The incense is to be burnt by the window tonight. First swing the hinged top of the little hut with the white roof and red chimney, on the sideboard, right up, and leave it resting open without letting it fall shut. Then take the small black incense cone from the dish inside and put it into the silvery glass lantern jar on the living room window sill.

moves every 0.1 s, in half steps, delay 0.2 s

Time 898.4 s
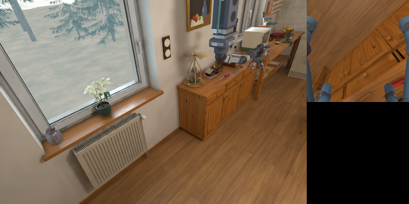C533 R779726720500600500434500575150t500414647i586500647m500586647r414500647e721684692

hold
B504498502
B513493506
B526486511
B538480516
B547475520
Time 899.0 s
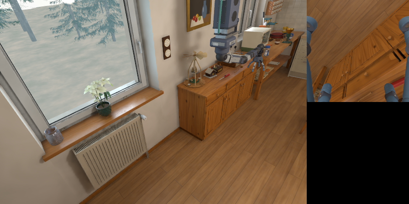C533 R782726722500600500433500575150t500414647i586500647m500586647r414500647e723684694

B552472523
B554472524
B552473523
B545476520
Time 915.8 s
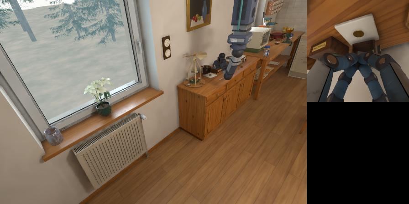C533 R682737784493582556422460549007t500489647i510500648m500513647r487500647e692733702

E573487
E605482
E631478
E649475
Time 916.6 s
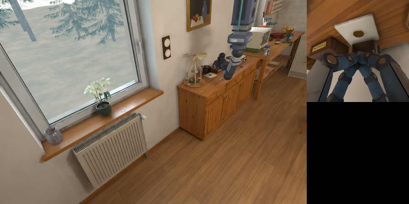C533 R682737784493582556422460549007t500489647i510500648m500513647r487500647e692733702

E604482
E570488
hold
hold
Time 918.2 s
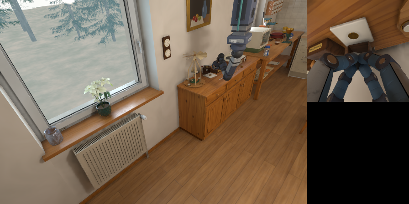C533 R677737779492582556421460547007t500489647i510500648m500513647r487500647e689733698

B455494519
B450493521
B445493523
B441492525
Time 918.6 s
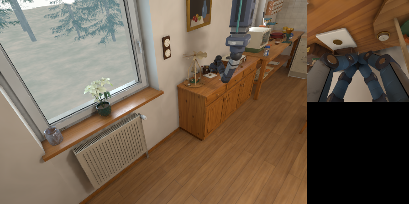C533 R659737760488582555419460543007t500489647i510500648m500513647r487500647e676733679

B437491527
B434490529
B431490530
B429490530
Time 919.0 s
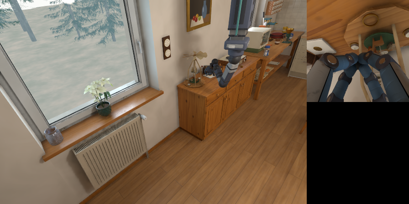C533 R640737738485582554416460537007t500489647i510500648m500513647r487500647e664733662

B428490530
B427489531
B427489531
B428490531
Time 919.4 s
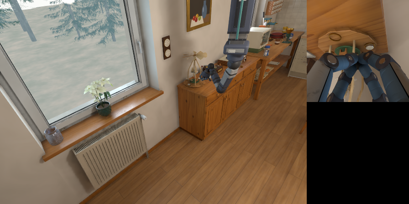C533 R616737702479582553413460528007t500489647i510500648m500513647r487500647e646733625

B430490530
B432490529
B435490528
B438491527
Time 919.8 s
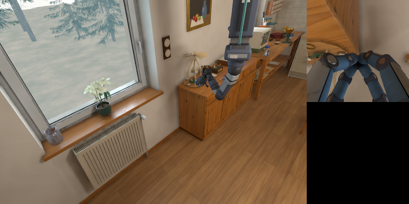C533 R599737672475582551411460521007t500489647i510500648m500513647r487500647e636733602

B442492525
B446493523
B451494521
B456494518
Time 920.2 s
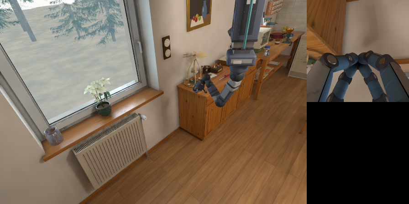C533 R584737639471582548409460513007t500489647i510500648m500513647r487500647e626733569

B462495516
B469496513
B475497511
B482498508
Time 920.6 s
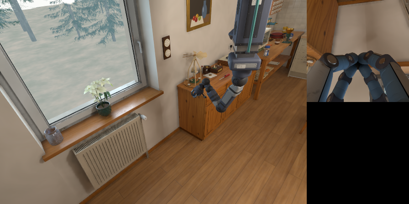C533 R576737619468582547409460509007t500489647i510500648m500513647r487500647e622733551

B489499505
hold
B499502502
B501506504
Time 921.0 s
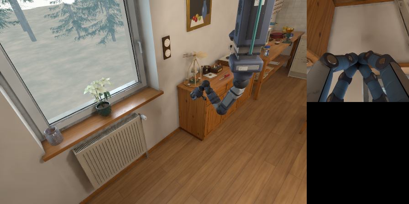C533 R574737613468582546409460507007t500489647i510500648m500513647r487500647e621733546

B502512507
B502517510
B503522513
B503527516
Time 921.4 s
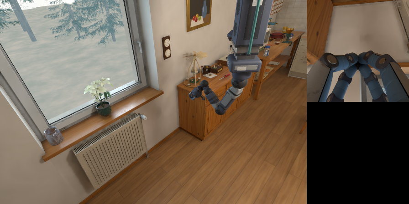C533 R569737614467582546409460506007t500489647i510500648m500513647r487500647e618733546

B504532519
B505536522
B506540524
B506545527
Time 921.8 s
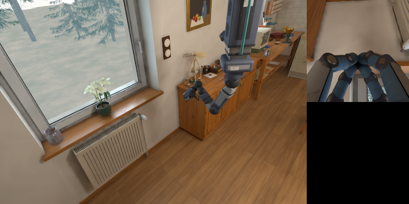C533 R550737614464582544408460500007t500489647i510500648m500513647r487500647e602733550

B506549529
B506552531
B506556533
B507559536
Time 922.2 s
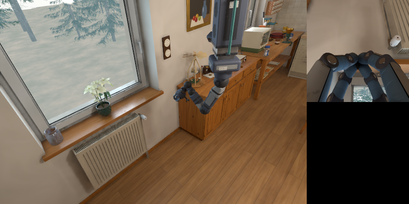C533 R527737614461582541409460494007t500489647i510500648m500513647r487500647e587733553

B508562538
B508565539
B508568540
B508569541
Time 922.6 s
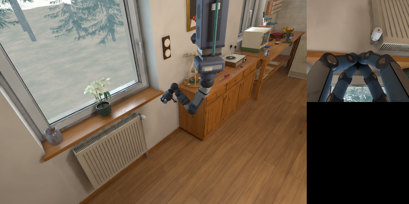C533 R488737609456582536410460482007t500489647i510500648m500513647r487500647e552733556

B508571542
B508573544
B508574545
B508574545
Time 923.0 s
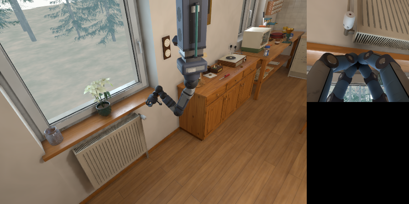C533 R449737599452582530413460471007t500489647i510500648m500513647r487500647e519733555

B508575544
B509576545
B509575545
B508574545
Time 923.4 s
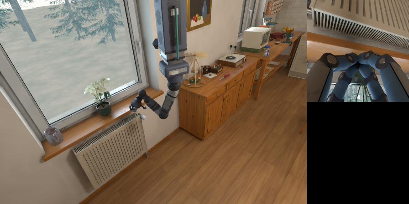C533 R414737586449582525417460461007t500489647i510500648m500513647r487500647e493733551

B508573544
B508573543
B508571542
B508569541
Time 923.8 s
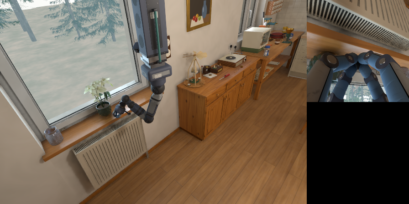C533 R373737563446582517424460449007t500489647i510500648m500513647r487500647e452733539

B508566540
B508564539
B507561537
B507559535
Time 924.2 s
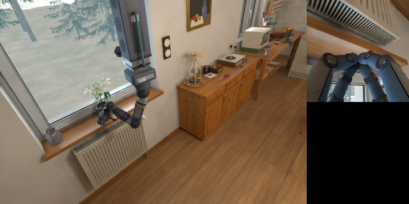C533 R346737543444582511430460441007t500489647i510500648m500513647r487500647e430733529

B507555533
B507551531
B506547528
B505544526
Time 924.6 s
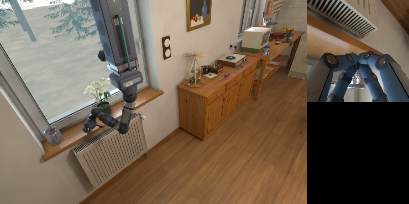C533 R321737521444582505436460434007t500489647i510500648m500513647r487500647e406733515

B505539523
B505535521
B504530518
B504525515
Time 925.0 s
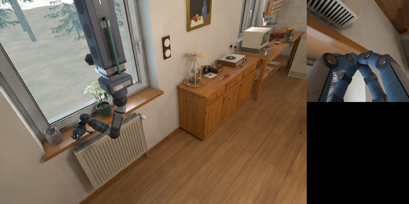C533 R304737501443582500442460429007t500489647i510500648m500513647r487500647e386733501

B503520512
B502516510
B501511507
B501506503
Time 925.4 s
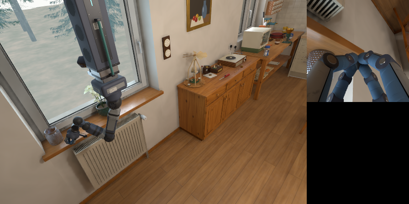C533 R297737493443582498444460427007t500489647i510500648m500513647r487500647e380733496

hold
hold
hold
hold
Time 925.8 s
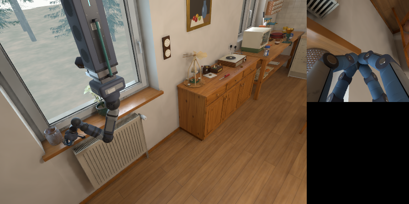C533 R295737490443582498445460427007t500489647i510500648m500513647r487500647e377733494

E499500
E486503
E462509
E431517
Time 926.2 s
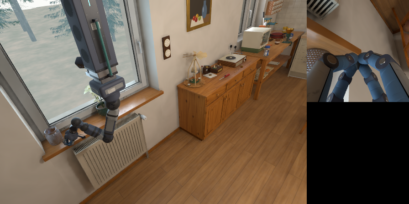C533 R295737490443582498445460427007t500489647i510500648m500513647r487500647e377733494

E399525
E372531
E353536
E343539
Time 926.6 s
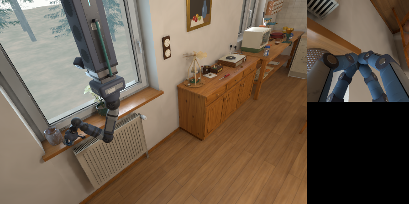C533 R295737490443582498445460427007t500489647i510500648m500513647r487500647e377733494

E342539
E351537
E368532
E394526
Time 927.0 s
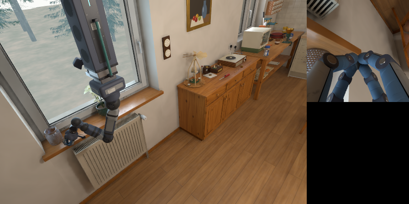C533 R295737490443582498445460427007t500489647i510500648m500513647r487500647e377733494

E426518
hold
hold
hold
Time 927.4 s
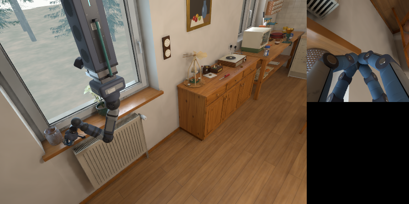C533 R295737490443582498445460427007t500489647i510500648m500513647r487500647e377733494

hold
hold
hold
hold
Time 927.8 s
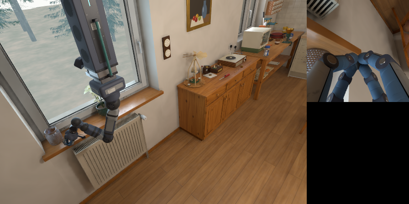C533 R295737490443582498445460427007t500489647i510500648m500513647r487500647e377733494

R487494509500502500500
R471486518500504498500
R448472532500508498500
R431464545500512496500
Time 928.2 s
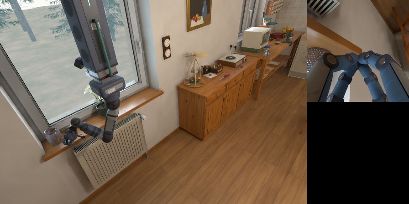C533 R293737491444583498444460427007t500489647i510500648m500513647r487500647e376733494

R422460554500512496500
R422460558502512496500
R424462562502512498500
R422464564500514498500
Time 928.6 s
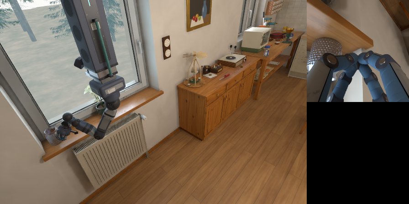C533 R276728503447584503436462433007t500489647i510500648m500513647r487500647e357722498

R424470566500512498500
R426476565500512498500
R430486563500510498500
R430494559500510498500
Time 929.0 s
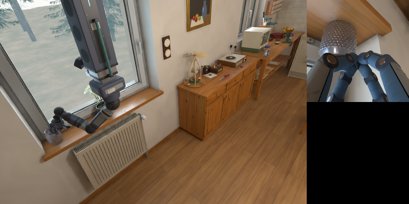C533 R262722515449585507431463438007t500489647i510500648m500513647r487500647e347713503

R436504555500508498500
R445508548500506500500
R460508535500504500500
R473504522
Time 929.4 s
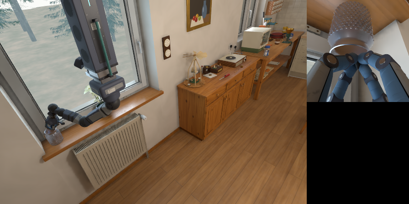C533 R247722527451587510426465443007t500489647i510500648m500513647r487500647e337699509

R487502509500502502500
hold
hold
hold
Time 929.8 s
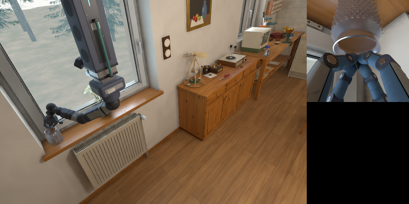C533 R242722531451587511425465444007t500489647i510500648m500513647r487500647e333693511

R496504500
R488508501
R476514506
R469518508
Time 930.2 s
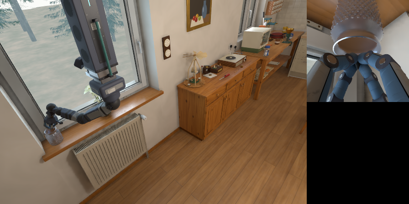C533 R242723531451587511425464444007t500489647i510500648m500513647r487500647e334693511

R467524508
R469528508
R476528506
R486526503
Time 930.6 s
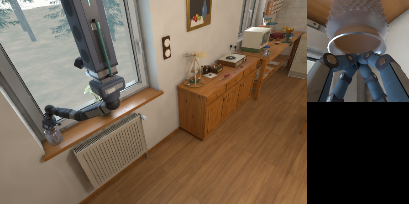C533 R234728533451587511425465444007t500489647i510500648m500513647r487500647e330684512

R494520500
R498514500t500501499r502500499
R498506502t500501500i499500500m500499500r501500500
Rt500499500i501500500m500501500r499500500
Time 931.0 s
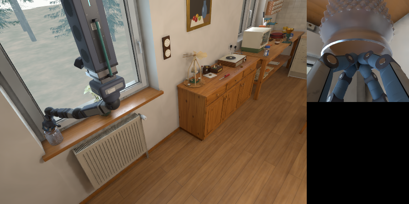C533 R233733533451587511425464444007t500489647i510500648m500513647r487500647e329681512

hold
Rt500499500i501500500m500501500r499500500
Rt500498500i502500500m500502500r499500500
Rt500497500i504500500m500503500r497500500
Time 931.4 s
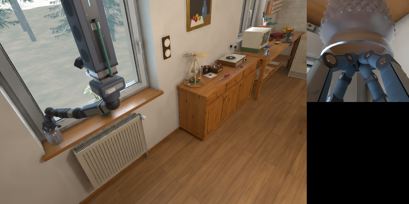C533 R232733534451586511425464444009t500489647i511500648m500514647r486500647e328681512

Ri504500499m500502500r499500499
Ri502500499m501500500
Rm500499500
hold
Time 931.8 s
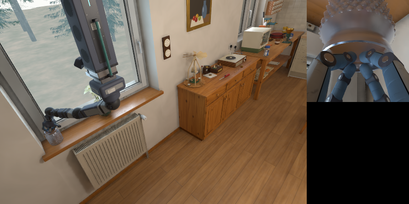C533 R232733534451587511425464444014t500486647i514500647m500516647r485500647e328681512

hold
hold
hold
hold
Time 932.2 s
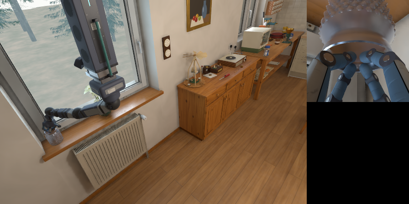C533 R232733534451587511425464444013t500486647i514500647m500515647r485500646e328681512

R502492500502500500500m500499500r501500500
R504482500502500502500
R512470495500500504500
R520464495500500504500t500499500i501500500m500501500r499500500
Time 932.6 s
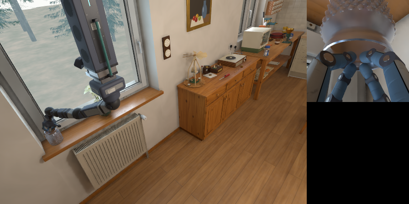C533 R233731534450586511425464444013t500486647i514500647m500514647r486500646e329682512

R524468494502500504500t500495500i505500500m500505500r495500500
R526476492502500504500t500492500i508500500m500509500r491500500
R526480494t500489500i511500500m500511500r489500500e509526479
R524480496500500502500t500489499i512500500m500512500r488500500e498506470
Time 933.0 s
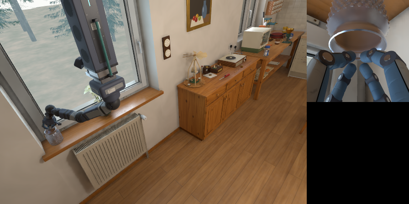C533 R237725533448585512426463444017t500483647i516500647m500516647r484500646e332689511

R524482494500500502500t500489499i512500500m500512500r488500500
R528484494502500502500t500489500i512500500m500513500r487500500
R528484496t500491500i510500500m500510500r490500500
R531482492502502500500m500507500
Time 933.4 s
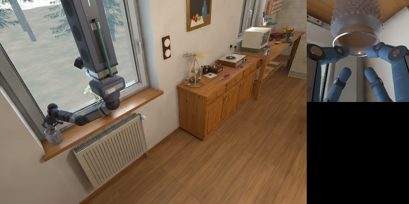C533 R243720531446583511428460443044t500470646i529500647m500529647r471500646e332693505

R528484494502502500500t500497500
R514492495
hold
hold
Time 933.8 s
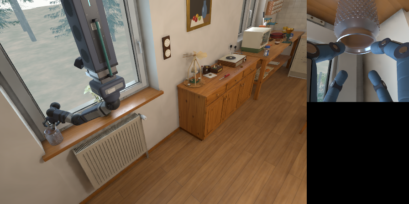C533 R249717530444582512428460443060t500462646i538500647m500538647r463500646e329686500

hold
R500500500500500500500 B497497500
B488489500
B476478500
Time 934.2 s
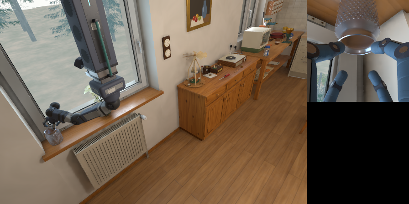C533 R249717530445582513428460443060t500462646i538500647m500538647r463500646e329686500

B466470501
B462467501
R502500500 B464469500
B473476500
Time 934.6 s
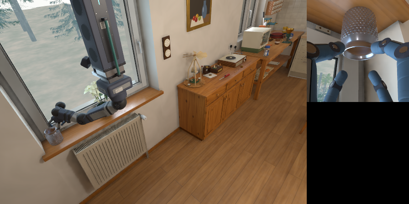C533 R263717528445582513428460443060t500462646i538500647m500538647r463500646e340686499

B486487500
hold
hold
hold
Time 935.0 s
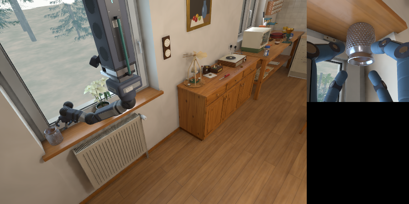C533 R277717527445582513428460443060t500462646i538500647m500538647r463500646e356686498

hold
hold
hold
hold
